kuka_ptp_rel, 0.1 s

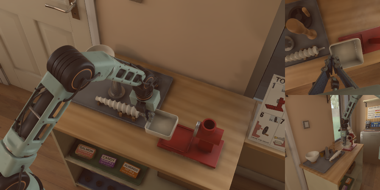R joints -1 44 1 98 -5 31 -18, 577 10 112, 11 -3 -99, 41 -91 8, 2. Torso joints 439. Base. Camera 73 -529 1346, 37 43 -83, 75 -66 0

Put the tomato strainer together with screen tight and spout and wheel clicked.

PTP_REL {A1 1.52, A2 1.54, A3 0.27, A4 -1.78, A5 -0.29, A6 -0.06, A7 -1.72}
GRIP(0.0)
